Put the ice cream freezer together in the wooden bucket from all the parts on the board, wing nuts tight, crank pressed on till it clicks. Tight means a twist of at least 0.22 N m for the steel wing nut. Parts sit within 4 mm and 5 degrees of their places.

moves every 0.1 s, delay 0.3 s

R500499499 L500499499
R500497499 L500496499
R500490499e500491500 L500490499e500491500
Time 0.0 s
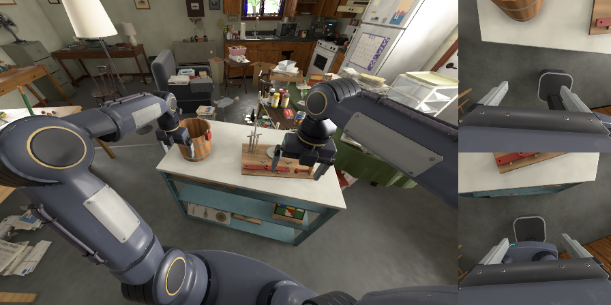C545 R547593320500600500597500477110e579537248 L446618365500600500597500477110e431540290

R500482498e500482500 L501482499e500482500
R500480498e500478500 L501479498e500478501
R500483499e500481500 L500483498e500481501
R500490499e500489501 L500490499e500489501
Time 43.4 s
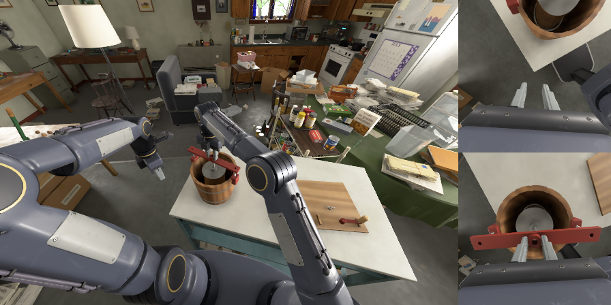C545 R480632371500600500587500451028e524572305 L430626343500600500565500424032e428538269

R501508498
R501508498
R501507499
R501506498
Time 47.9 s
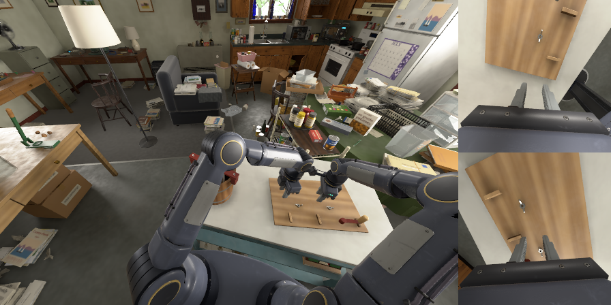C545 R611675344500600500531500595033e607567282 L564663343500600499508499400032e497570320

R516505496500493499500 L534525500500505499500
R507501498 L526519500501504499500
L514510500501503499500
R499498499500500500500 L505503499
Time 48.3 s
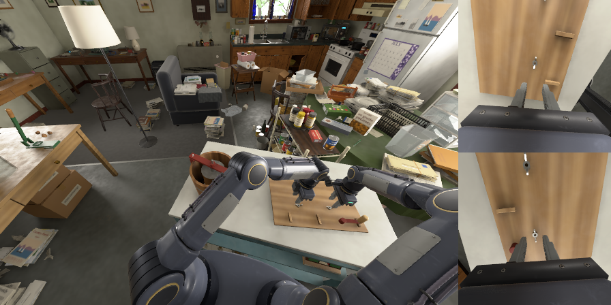C545 R628682340499600500508500600033e615575279 L583676343499600500498500400032e514590318

hold
hold
hold
hold
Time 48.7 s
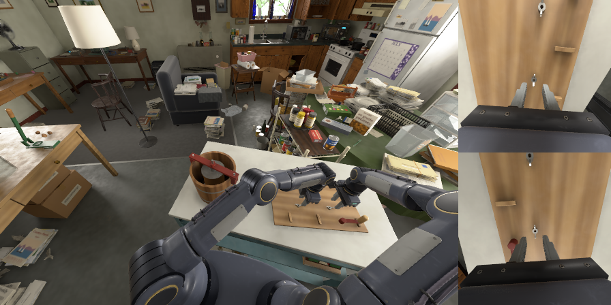C545 R631682340500600500506500600033e615575279 L591682343500600500494500400032e521601314

R498499500
R497499501 L497499500
R497499500
hold
L498499499
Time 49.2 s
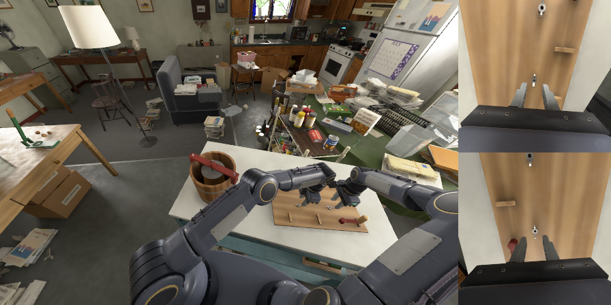C545 R630682340500600500506500600033e615575279 L591682343500600500494500400032e521601314

hold
R498499500
R499506500 L498506499500501500500
R499516500500502500500 L497516500500502500500
R499523499 L497524500500502500500
R499524500 L498525499
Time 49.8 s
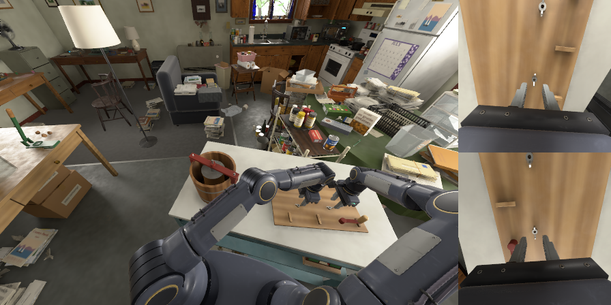C545 R630682340500600500506500600033e615575279 L591682343500600500494500400032e520601315

R499519499 L498520499
R499513499 L498514499
R499507499 L499507499
L499503499
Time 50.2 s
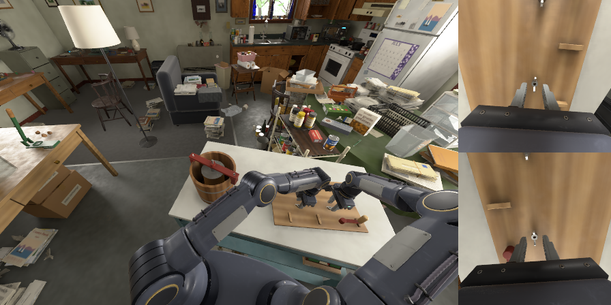C545 R630693340500600500508500600033e617582283 L590692343500600500491500400032e521608315

hold
R499498499500500500467 L498499499500500500468
hold
hold
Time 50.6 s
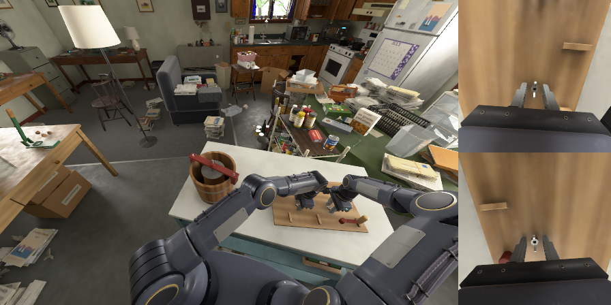C545 R630696340500600500508500600033e617584283 L590696343500600500491500400032e522609315

R499499500
hold
hold
hold
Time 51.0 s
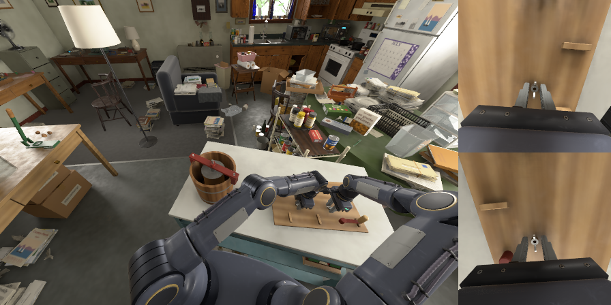C545 R630696340499600500508500600020e617583283 L590696343500600500491500400015e522609315

hold
L497485500500498500500
R498497499 L494470501500495500500
R496485500500501499500e500493495 L485459503500491500500e484465510
R492471501500502499500e496484492 L475456506500488500500
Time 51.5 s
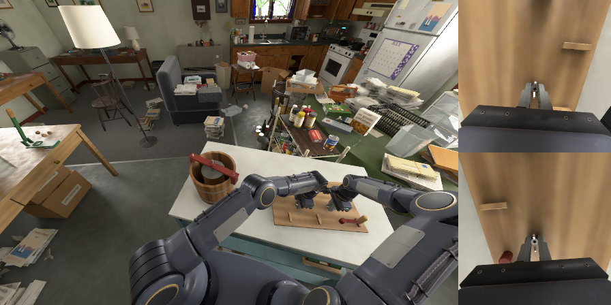C545 R630696340499600500508500600014e617584284 L590695343500600500492500400014e522609315

R479463501500503500500e489475494 L467455509500486500500
R465461504500504500500 L461460510500485500500
R458464505500505500500 L459465512500485500500
R453467505500505501500 L456466513499485500500
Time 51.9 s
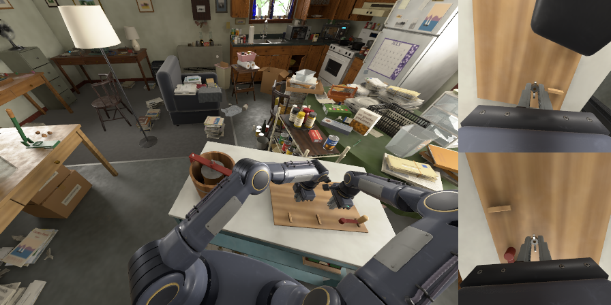C545 R626685341500600500510500599014e615576281 L580675346500600500509500400014e511589320

R452470505500505501500 L456469512499485500500
R451471505500505500500 L454470513500485501500
R451473505500505500500 L454472513500485501500
R451474506500505500500 L453474514500485500500
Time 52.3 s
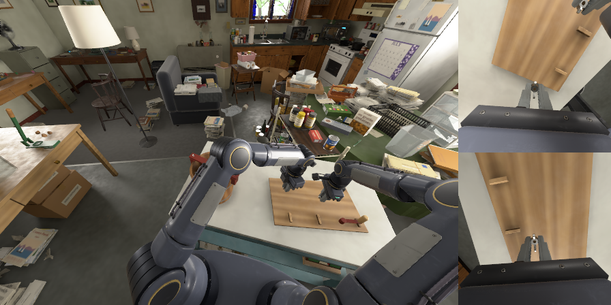C545 R607671343500600501518500598014e606564280 L562661352501600500532500405014e495572322

R450475506500505500500 L452476514500485500500
R450476506500505500500 L452476514499485500500
R450477505499505501500 L452477514499486500500
R449477506500505501500 L451479514500486500500
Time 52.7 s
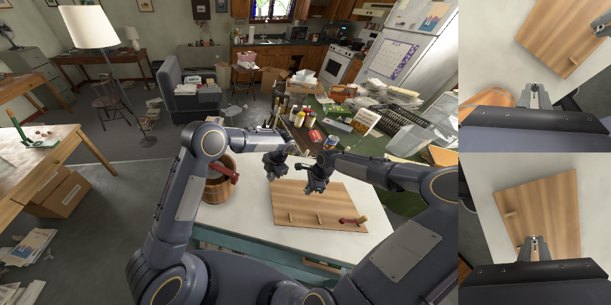C545 R588661346500600501525499597014e599559281 L545651357501600501550500414014e483562322

R449477506500505500500 L451481514500485501500
R449478506500505500500 L451481514500485501500
R449479506500505500500 L451483514500486500500
R449479506500505500500 L450484515500485500500
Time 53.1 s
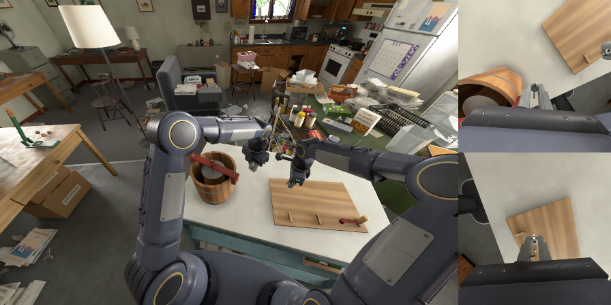C545 R566651348500600500532500595014e590554283 L524641364501600500568500427014e468554318

R449480506500505500500 L449485515500485500500
R448481506500505501500 L449486515500485500500
R447481505500505501500 L448488515500486501500
R448482506500505500500 L449491515500486501500
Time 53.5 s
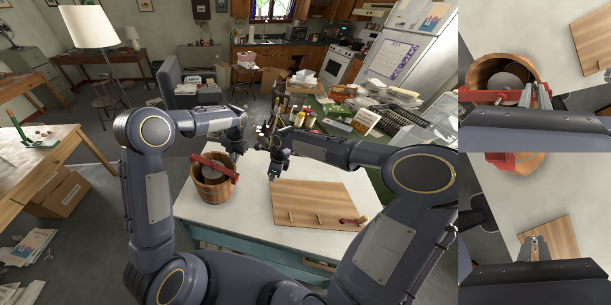C545 R544642351500600500540500592014e580552287 L502634371501600500583500445014e456549314

R449483506501505500500 L449493514500485500500
R451486505501504500500e472508515 L450495514500485500500
R459489504500503500500e476509513 L448498515500485500500
R473494503500503501500 L452502515500487500500
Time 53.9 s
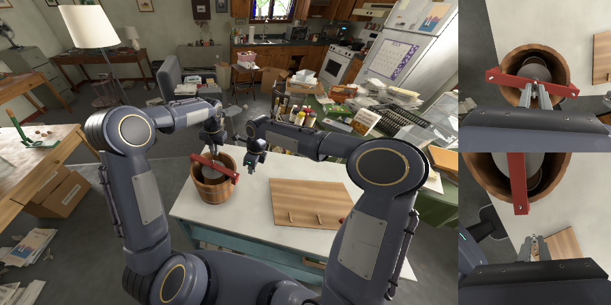C545 R521634354500600500547500588014e567552293 L480630377500600500593500464014e447547310

R487497501 L463503511500490501500
L475502506500492501500
L488501502
hold
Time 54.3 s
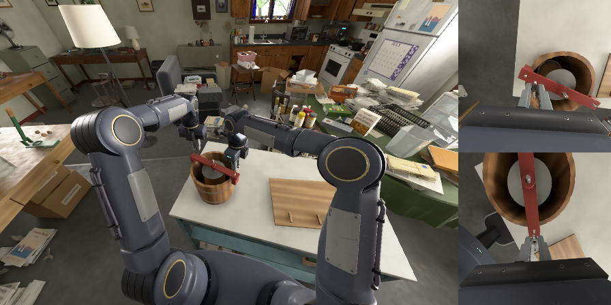C545 R505630356500600500551500586014e556555298 L457630385501600499599499486014e440549311

L501499499
hold
hold
hold
R501500498 L502499498
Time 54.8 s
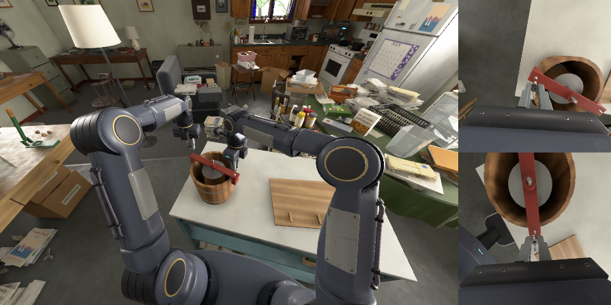C545 R505630356500600500551500586014e556555298 L453630386500600500599500490014e439549311

R502500498 L503499498
hold
R502499498
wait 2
R501507498 L502507499
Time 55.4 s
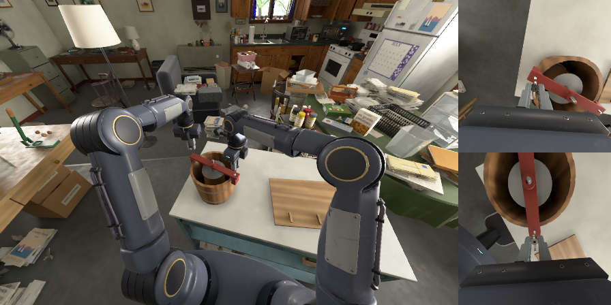C545 R506630356500600500551500586014e556555298 L454630386500600500599500490014e439549311

R501516498 L502515499
R502519499 L501518499
R501517499500501500500 L501517499501501500500
R501512498500508500500 L501512499501507500500
R501508498500515500500 L501507499500514500500
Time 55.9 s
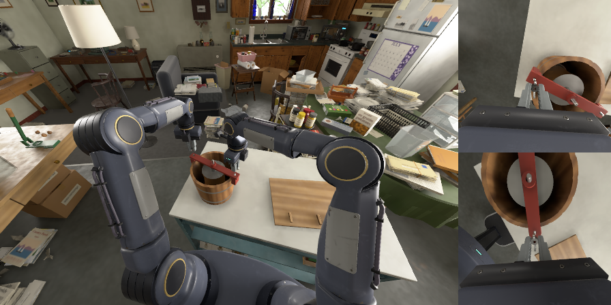C545 R506634356500600500551500586014e557556298 L454634386500600499599500490014e440550312

R500504498500517500500 L501504498500518500500
R500503499500518500500 L500503498501519500500
R501502499500519500500 L500502499501519500500
R501502499500517500500 L501502499500516500500
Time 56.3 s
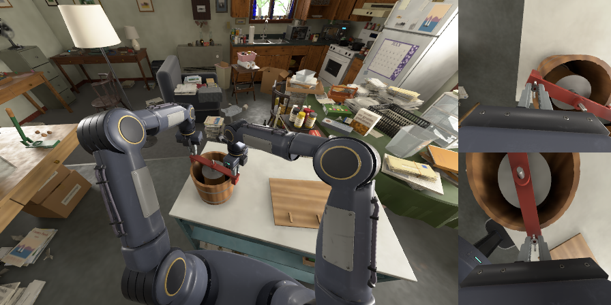C545 R506640356500600500561500579014e556557299 L454640386500600500598500479014e439551314

R501502499501510500500 L501502499500510501500
R501503498500507500500 L501502499500507500500
R501501499500523500500 L501501499500524500500e492505503
R501501499500544500500 L501501499500544500500
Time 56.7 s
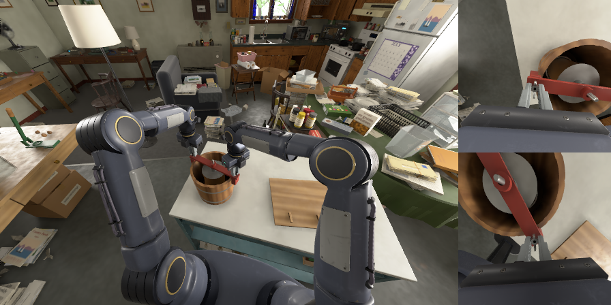C545 R506641356500600500580500560014e554556299 L454641386500600500588500453014e438552315

R501501499500553500500 L501501499500553500500
R501501499500554500500 L501501499500554500500
R501501499500555500500 L501501499500555500500
R501501499501551500500 L501501499500551500500
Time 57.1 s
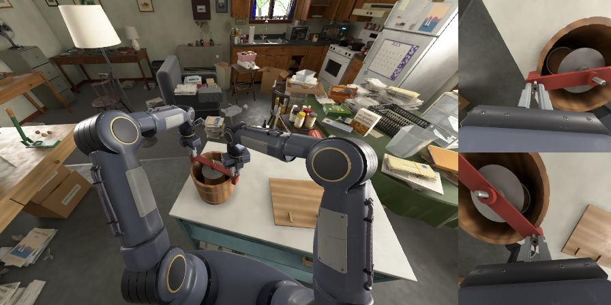C545 R506642356500600500596500526014e551555298 L454642386500600500565500424014e435554315

R501501499501533500500 L501501498500533500500
hold
R501501499500502500500 L502501498500502500500
hold
